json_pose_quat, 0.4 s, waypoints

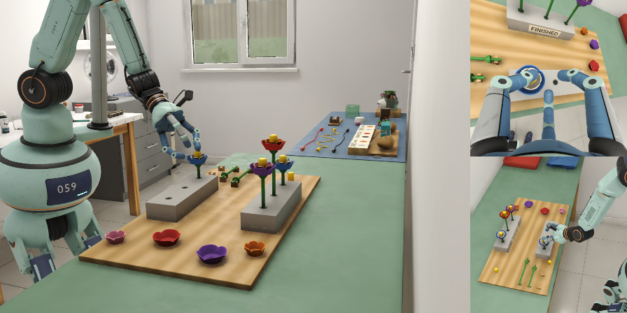R 441 148 145, 77 -5 -64, -8 -100 -2, 37, tips 0 -28 147, 22 13 146, -22 13 146. Base. Camera 1316 -598 406, -67 70 -25, 73 68 -3
{"arm": {"position": [0.441, 0.148, 0.145], "rotation": [0.008, 0.904, -0.039, 0.426], "gripper": 0.037, "thumb": [0.000, -0.028, 0.147], "index": [0.022, 0.013, 0.146], "middle": [-0.022, 0.013, 0.146]}, "base": [0.000, 0.000, 0.000]}

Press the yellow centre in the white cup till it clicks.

{"arm": {"position": [0.441, 0.147, 0.145], "rotation": [0.015, 0.906, -0.035, 0.421], "gripper": 0.038, "thumb": [0.000, -0.028, 0.148], "index": [0.022, 0.012, 0.146]}}
